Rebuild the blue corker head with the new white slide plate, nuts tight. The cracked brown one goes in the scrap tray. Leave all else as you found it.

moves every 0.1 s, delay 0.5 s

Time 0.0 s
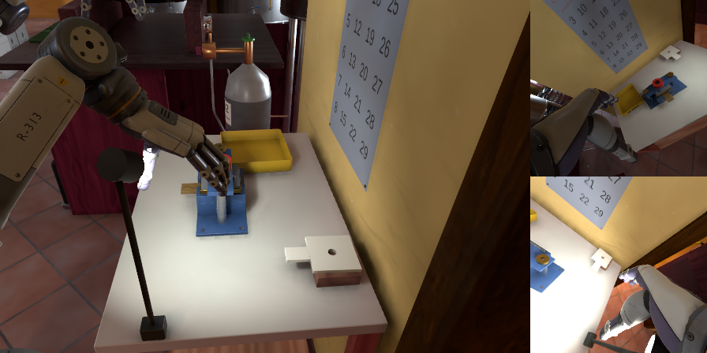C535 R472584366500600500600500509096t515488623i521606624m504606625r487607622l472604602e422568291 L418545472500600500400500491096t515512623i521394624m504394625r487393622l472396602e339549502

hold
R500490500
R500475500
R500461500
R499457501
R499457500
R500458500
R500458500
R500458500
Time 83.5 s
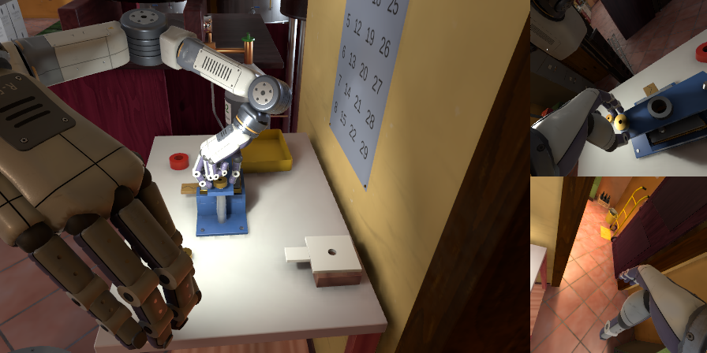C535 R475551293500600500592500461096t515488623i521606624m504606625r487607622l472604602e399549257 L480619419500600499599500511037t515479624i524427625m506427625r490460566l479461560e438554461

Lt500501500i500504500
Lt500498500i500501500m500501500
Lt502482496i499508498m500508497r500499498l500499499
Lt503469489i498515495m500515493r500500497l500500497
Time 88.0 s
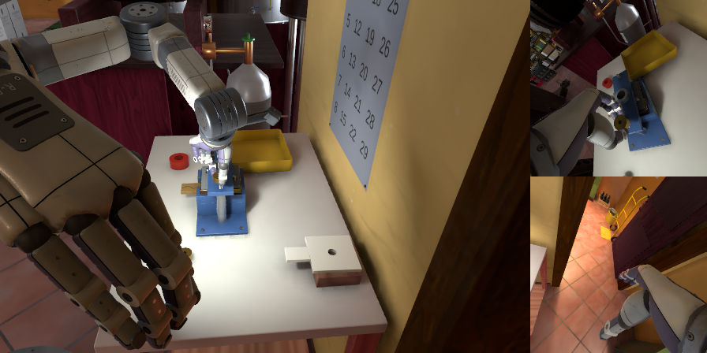C535 R475551293500600500592500461096t515488623i521606624m504606625r487607622l472604602e399549258 L480616419500600500531500405023t515472624i523435625m505435625r490457556l478458551e440550458

hold
L504493500500503500500
L510487500500507500500
L526487501500515500500
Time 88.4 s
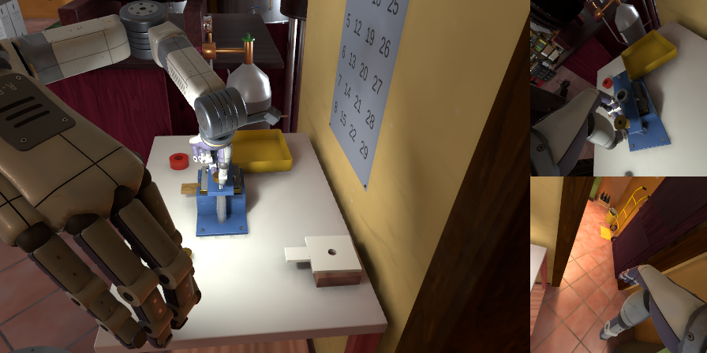C535 R475551293500600500592500461096t515488623i521606624m504606625r487607622l472604602e399549257 L480616419500600500531500405023t515473624i523435625m506434625r490457556l478458551e440549458

L542493502500522500500
L553505503500527500500
L556516504500529500500e508500487
L554528504501531499500
L550533504500531499500
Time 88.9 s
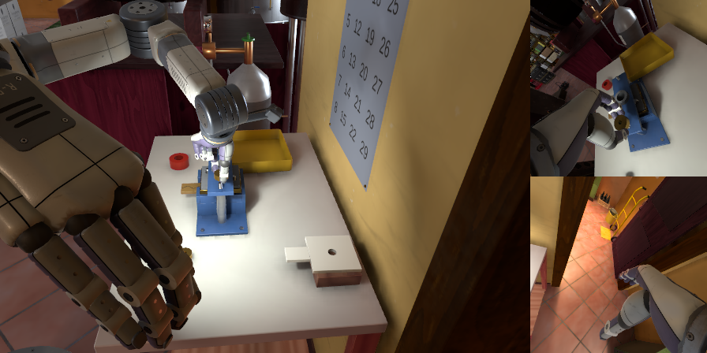C535 R475551293500600500592500461096t515488623i521606624m504606625r487607622l472604602e399549257 L481613419500600500527500404023t515473624i523435625m506434625r490457556l478458551e440549458

L548538503500531499500
L548538504500530500500
L548539503500530499500e508515488
L547539503500530499500e509517486
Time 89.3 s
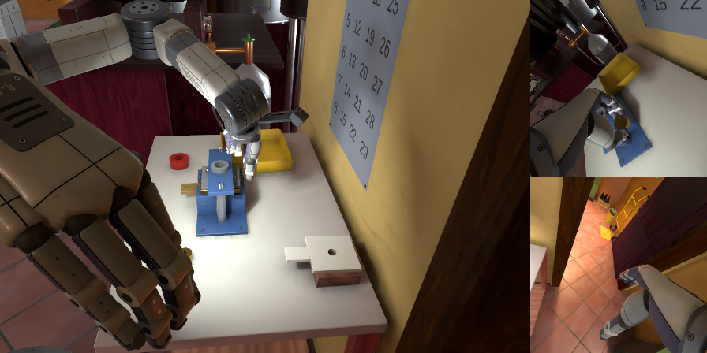C535 R475551293500600500592500461096t515488623i521606624m504606625r487607622l472604602e399549257 L499614420499600499495499400023t515473624i523435625m506434625r490457556l478458551e443548454

L538536502500527499500e507516488
L528533502500522499500
L516526501500514499500
L507519501t501482495i499509498m499509497
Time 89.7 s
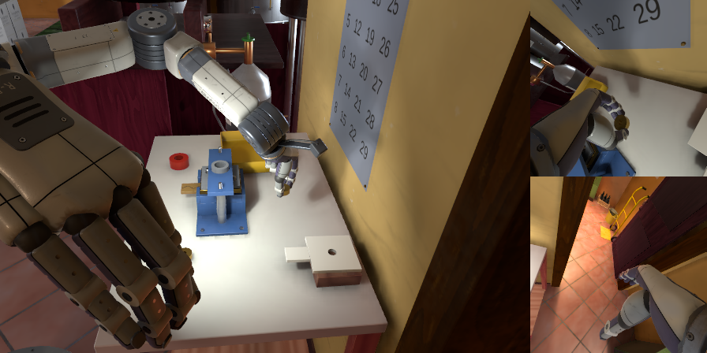C535 R475551293500600500592500461096t515488623i521606624m504606625r487607622l472604602e399549258 L518628422498600500456499410023t515473624i523435625m506434625r490457556l478458551e446553449

L501510500t500494499i500503499m500503499
L500504500500501499500t500501500i500499500m500499500
Lt500503500i500497500m501497500
Lt500505500i499495500m500495500
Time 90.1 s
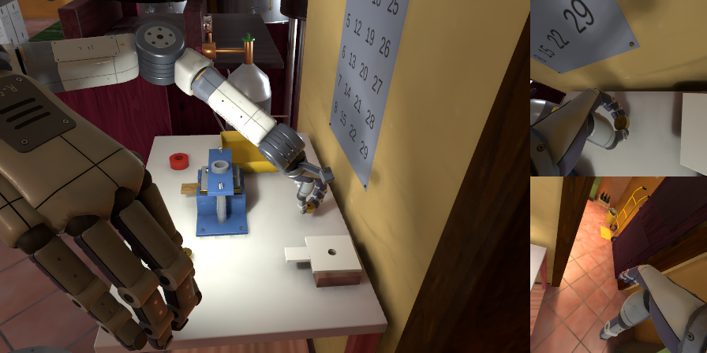C535 R475552293500600500592500461096t515488623i521606624m504606625r487607622l472604602e399549257 L533641424498600501428499431023t515473624i523435625m506434625r490457556l478458551e449559444

Lt500508500i499491500m500492500r500500503l500501504
Lt500506500i500493500r500501503l500501503
Lt500503500i500496500m500497500r500502507l501502506
Lr500501504l500500503
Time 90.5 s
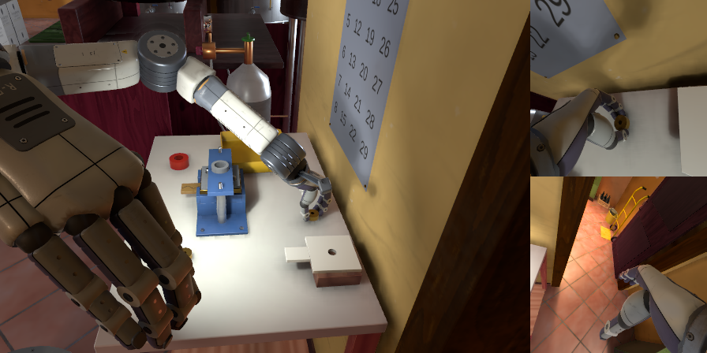C535 R475551293500600500592500461096t515488623i521606624m504606625r487607622l472604602e399549257 L535646424499600501424500435025t515474624i524434625m506434626r490457556l478458551e450562443

Lr500500504l500500503
Lt500499500r500500502l500500502
L500494500r500500502
L500484500500501500500r500500502
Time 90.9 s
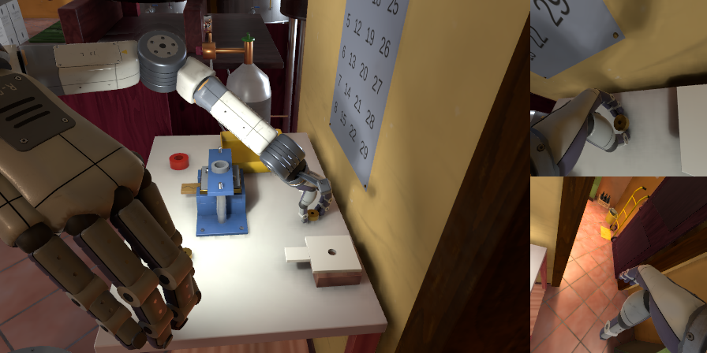C535 R475551293500600500592500461096t515488623i521606624m504606625r487607622l472604602e399549257 L535647424499600501424500436040t515481624i523426625m506426626r490458558l478459553e450562444

L492472502500504500500t500512500i500488500m500488499r500500502l500500501
L480464506500509500500t500513500m500487499
L466461510500512500500m500489500r500501501
L457462513499514499500m500496500
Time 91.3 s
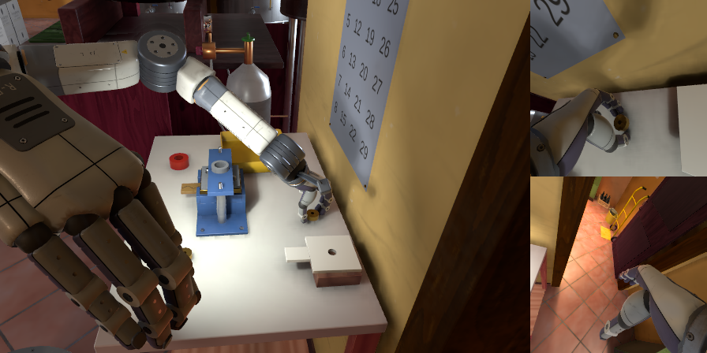C535 R475551293500600500592500461096t515488623i521606624m504606625r487607622l472604602e399549257 L535646424499600501424500436041t515481624i523425625m506426626r490459563l478460557e450562444

L451464514499515499500l501501501
L450465515500516500500
L449467515500516500500
L448470516500515500500
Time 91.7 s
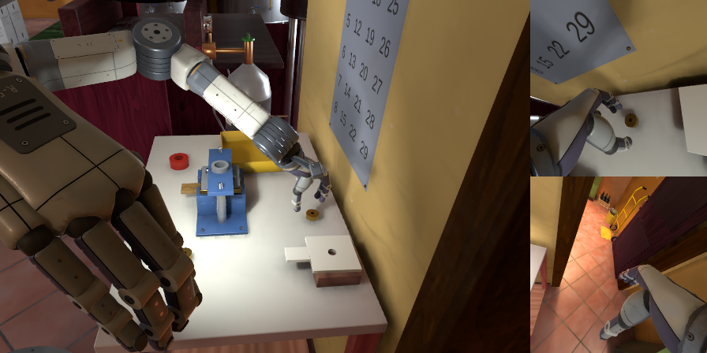C535 R475552293500600500592500461096t515488623i521606624m504606625r487607622l472604602e399549257 L530636425499600501419500441061t515491624i523415625m506415625r490459565l478460559e446558450

L445477517500515500500
L443484517500515500500
L445495517500515500500
L450505515500514500500
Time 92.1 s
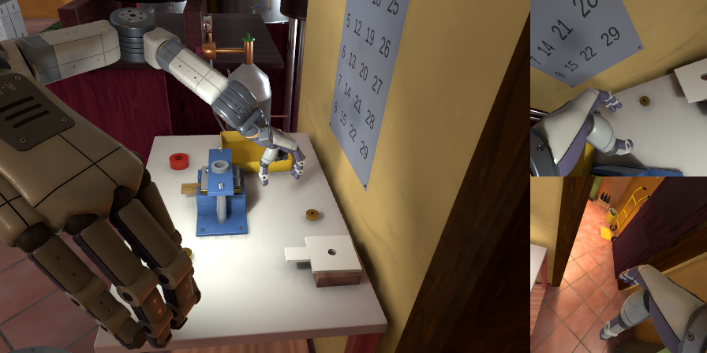C535 R475551293500600500592500461096t515488623i521606624m504606625r487607622l472604602e399549257 L512622430501600501409502458066t515494624i523414625m506413625r490460566l479461560e429555471

L462513512500511500500e453522512
L479517507500507500500
L493514502499504501500
L499509500
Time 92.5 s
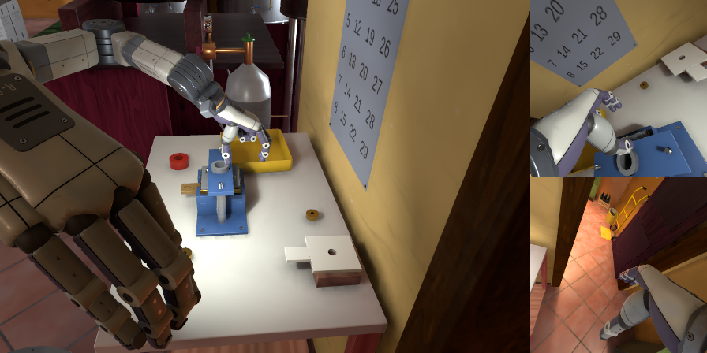C535 R475551293500600500592500461096t515488623i521606624m504606625r487607622l472604602e399549257 L491613436503600501403503477066t515494624i523413625m506413625r490460566l479461560e407563485

hold
hold
hold
hold
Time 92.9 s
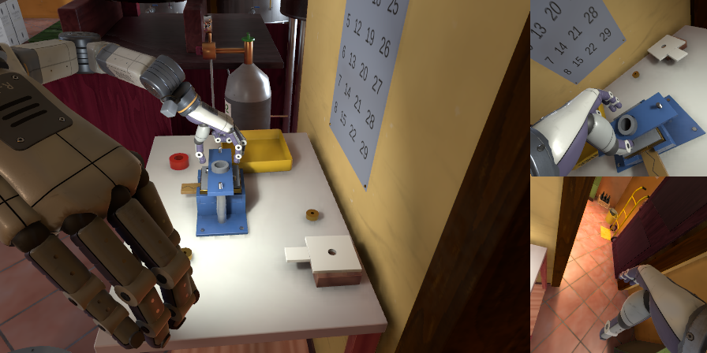C535 R474551293500600500592500461096t515488623i521606624m504606625r487607622l472604602e399549257 L478618439503600501401504490066t515494624i523413625m506413625r490460566l479461560e388572490

hold
hold
L500506500
L500512501
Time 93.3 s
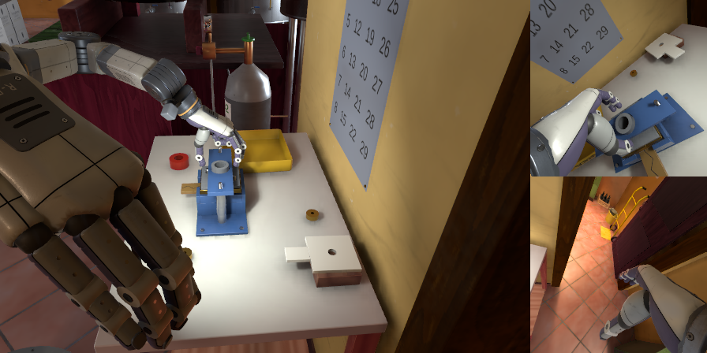C535 R475551293500600500592500461096t515488623i521606624m504606625r487607622l472604602e399549258 L478619439502600500400502491066t515494624i523413625m506413625r490460566l479461560e387572490

L500515501
L501513500501500499500t500493500i500506500m500506500
Lt500487500i500512500m500512500
L500503499500499500500t500487500i500512500m500512500
Lt501494500i500502500m500502500
L500500500500500500500t502476496i499509498m499508497r500500498l500500498
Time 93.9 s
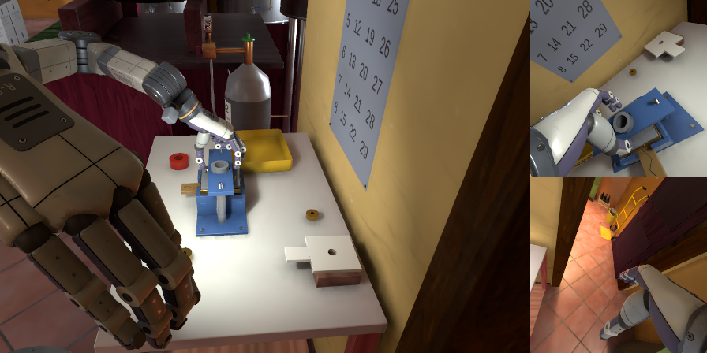C535 R475551293500600500592500461096t515488623i521606624m504606625r487607622l472604602e399549258 L478622439502600500400502491066t515494624i523413625m506413625r490460566l479461560e388571490

Lt504459489i499517497m499516495r500500497
Lt504455486i498522496m499520494l501500497
L500500500t504454485i498525495m500523493r500500497l501499497
Lr500500497
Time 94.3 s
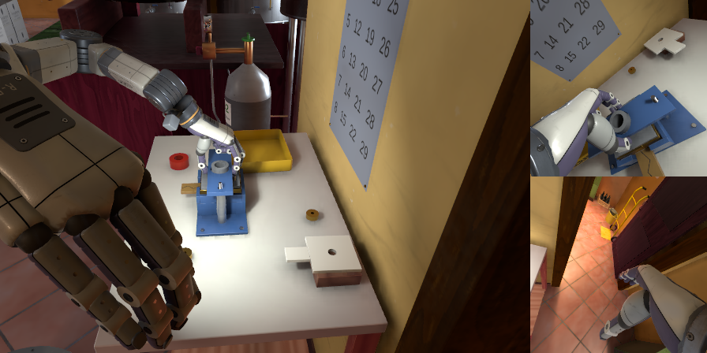C535 R475551293500600500592500461096t515488623i521606624m504606625r487607622l472604602e399549258 L478625439503600500401503490054t514489624i524420626m507420626r490460566l479461560e388571490

Lr500500497l501500498
Lm499523493r500500497l500500498
hold
Lr500499497l500500498
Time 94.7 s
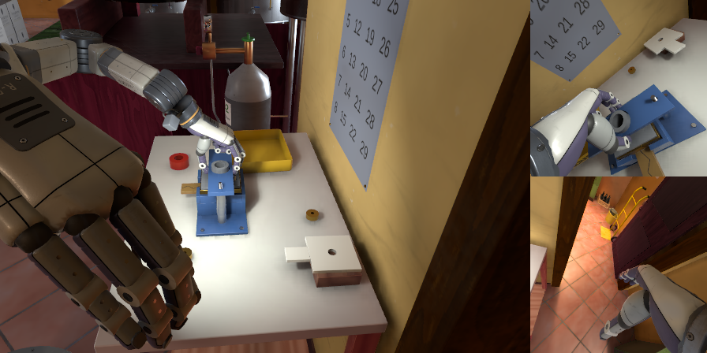C535 R475551293500600500592500461096t515488623i521606624m504606625r487607622l472604602e399549258 L478625439503600501400503491052t515486624i523419625m506419625r490460563l479461557e388571490

L500499500
L500496500l500499498
L500490500
L500485500t505454484r499499499
L500482500
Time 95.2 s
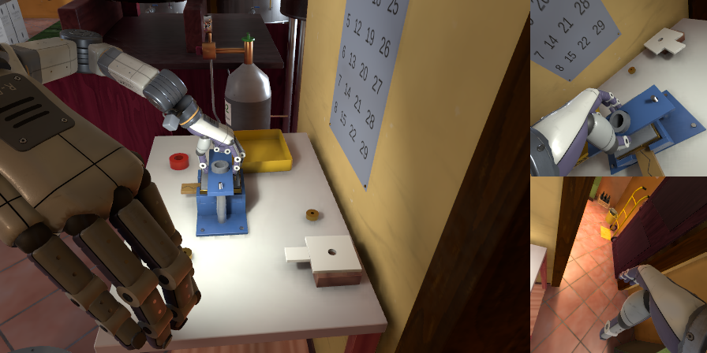C535 R475551293500600500592500461096t515488623i521606624m504606625r487607622l472604602e399549258 L478625439503600501400503491052t514486624i523420625m507419625r490460559l479460554e388571490

L500480500
L500480500r500498499l500499499e499505500
L496482505e494507500
L490485513
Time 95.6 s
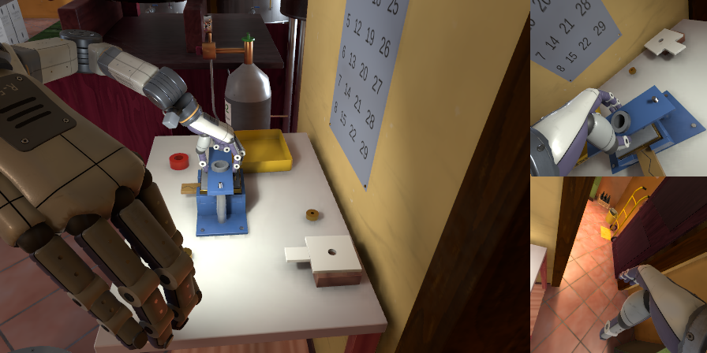C535 R475551293500600500592500461096t515488623i521606624m504606625r487607622l472604602e399549258 L478623439503600501400503491052t514486624i523420625m507420625r490459557l478459552e388571490

L481489525
L472494538
L465497547e441519499
L462499551e437520495
